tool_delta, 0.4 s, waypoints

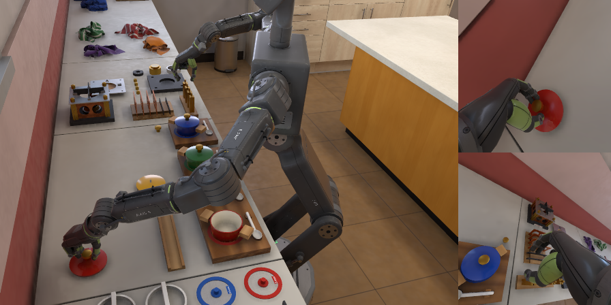R -154 707 1589, 1 100 0, -100 1 10, 42, tips 15 18 124, 23 75 125, 6 76 125, -10 40 66, -22 39 60. L -360 892 781, 2 100 -2, 95 -2 -32, 30, tips 16 -26 124, 24 -71 125, 7 -70 125, -10 -42 56, -22 -42 51. Base. Camera 936, 2 56 83, 100 -4 0

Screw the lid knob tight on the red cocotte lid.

R500500500500500500501t500500500i500501500m500501500r500500500l500500500 L501500499500502451502t499502500i501501500m500499500r500501503l500501503 B500500500
